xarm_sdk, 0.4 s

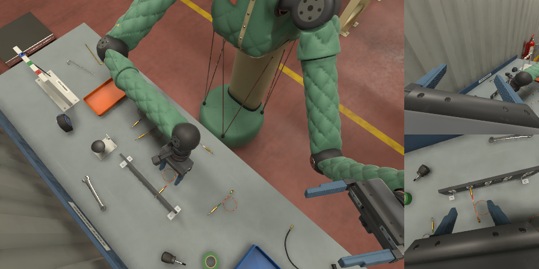R 763 230 139, 47 0 -88, 0 -100 0, 69. L 662 595 546, 80 -59 -7, -57 -73 -37, 110. Camera 825 448 974, -28 -27 -92, -69 72 0
right.set_servo_cartesian([762.9, 230.4, 138.6, -179.8, -28.2, 0.0])
right.set_gripper_position(536)
left.set_servo_cartesian([662.4, 595.5, 545.7, -100.7, -67.7, -116.5])
left.set_gripper_position(850)

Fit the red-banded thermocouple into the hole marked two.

right.set_servo_cartesian([746.8, 230.1, 157.3, -179.9, -28.1, 0.2])
right.set_gripper_position(537)
left.set_servo_cartesian([662.7, 595.4, 545.6, -100.7, -67.6, -116.5])
